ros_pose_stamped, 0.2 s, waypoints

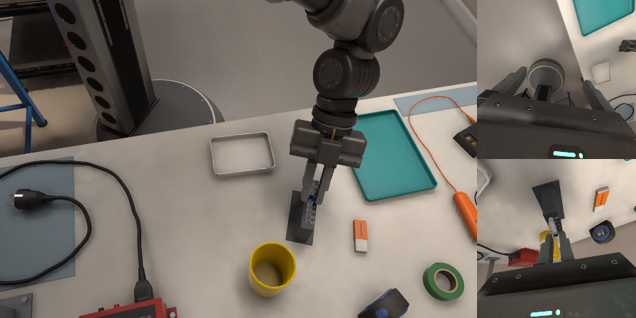R 639 -361 91, 13 -55 -82, 97 23 0, 14. L 538 -31 279, 0 0 -100, 0 -100 0, 110. Camera 615 -672 661, -18 48 -86, 90 42 5
right_pose: {position: {x: 0.6388, y: -0.3613, z: 0.0906}, orientation: {x: 0.592, y: 0.749, z: -0.185, w: 0.234}}
right_gripper: {position: 0.0136}
left_pose: {position: {x: 0.5380, y: -0.0310, z: 0.2787}, orientation: {x: -1.000, y: 0.000, z: 0.000, w: 0.000}}
left_gripper: {position: 0.1100}

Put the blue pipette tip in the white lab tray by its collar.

right_gripper: {position: 0.0103}
left_pose: {position: {x: 0.5379, y: -0.0310, z: 0.2787}, orientation: {x: -1.000, y: 0.000, z: 0.000, w: 0.000}}
